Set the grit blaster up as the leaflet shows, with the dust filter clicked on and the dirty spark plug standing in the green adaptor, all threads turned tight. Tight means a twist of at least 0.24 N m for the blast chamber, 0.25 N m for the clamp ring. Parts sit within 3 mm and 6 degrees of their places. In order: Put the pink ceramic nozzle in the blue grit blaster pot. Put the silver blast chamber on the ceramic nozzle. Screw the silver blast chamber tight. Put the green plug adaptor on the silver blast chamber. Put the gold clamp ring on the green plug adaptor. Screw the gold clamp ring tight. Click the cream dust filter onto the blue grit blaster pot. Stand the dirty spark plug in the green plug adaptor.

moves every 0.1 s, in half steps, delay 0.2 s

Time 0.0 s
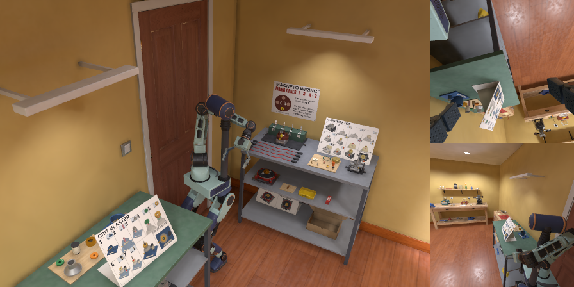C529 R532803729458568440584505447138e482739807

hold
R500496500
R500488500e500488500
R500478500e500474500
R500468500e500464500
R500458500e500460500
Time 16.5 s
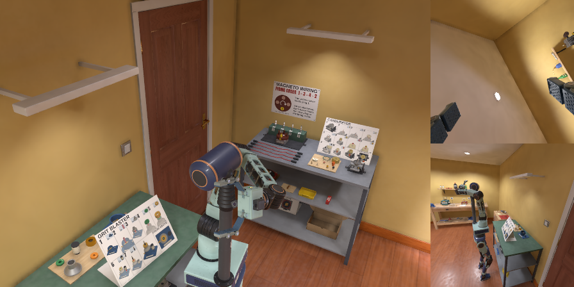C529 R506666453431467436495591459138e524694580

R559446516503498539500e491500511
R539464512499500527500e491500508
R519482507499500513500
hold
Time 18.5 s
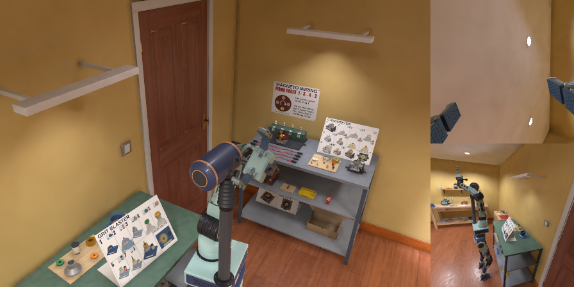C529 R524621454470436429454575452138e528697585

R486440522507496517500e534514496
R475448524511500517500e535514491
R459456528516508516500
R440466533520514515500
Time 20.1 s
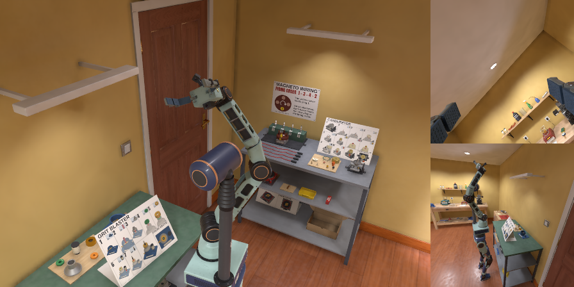C529 R476602519454465418417550525138e550703565

R553530575523520520500e505500468
R556532558522518519500e503502469
R559534547522516519500e501502473
R555534538521514517500e499500477
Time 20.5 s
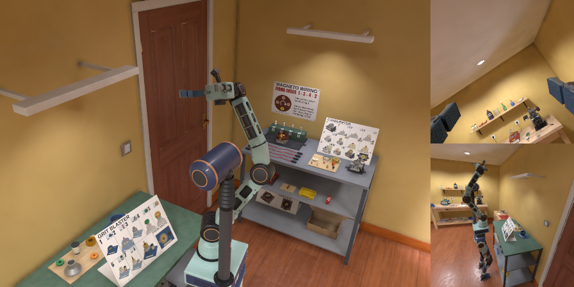C529 R487608538447470421416529545138e552704557

R548530528519512514500e499500481
R541526518516510509500e499498484
R534524511514508507500e499498488
R524518508512506507500e497500492
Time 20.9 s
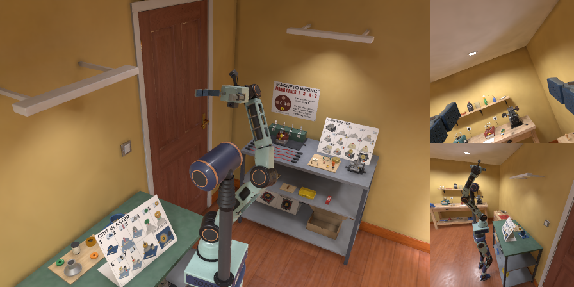C529 R499615546442475423419511558138e553705551

R516512506507502503500e498500497
R507506503503500501500
hold
hold
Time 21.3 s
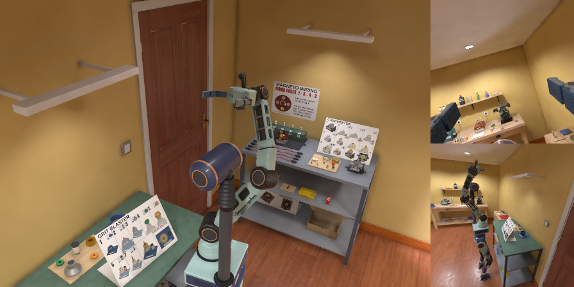C529 R505619548440478423421504561138e553705549

hold
R492500503499500498500
R467500512495502489500
R430504526487502477500
R386510539480504463500e472480519
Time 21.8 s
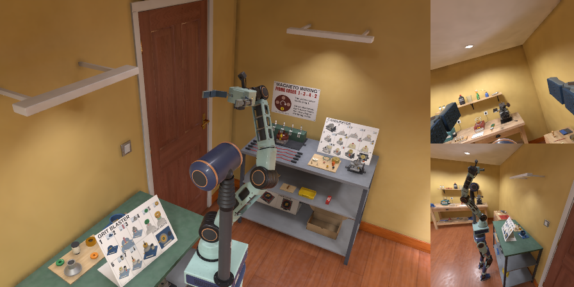C529 R504619548440478424421504561138e553705549

R348522550474506450500e461474529
R314540556468508442500e447468529
R280566557466514431500e434466528
R261596551466518424500e424466527
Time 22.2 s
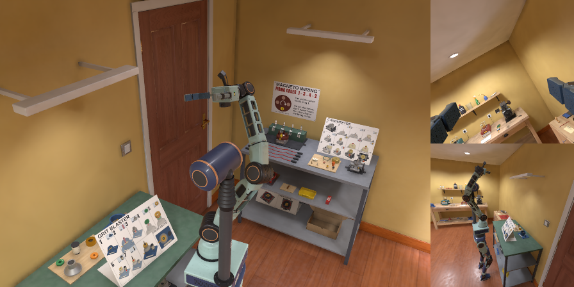C529 R481622556432485428428533561138e546700553

R254630544468524418500e415466524
R257664534472530415500e406470518
R263696521478536414500e397474512
R293712505488536419500e396480503
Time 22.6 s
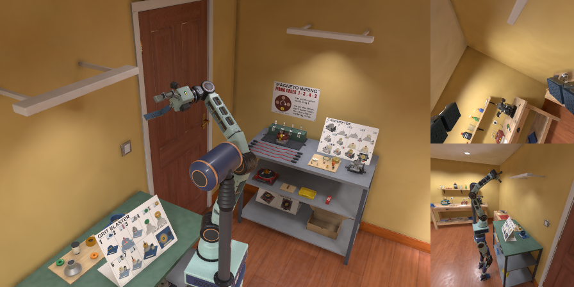C529 R431642567422510438468579552138e529692559

R335724489501534420500e393486495
R396710479515526422500e400494488
R460674476521516428500
R505628489521510435500
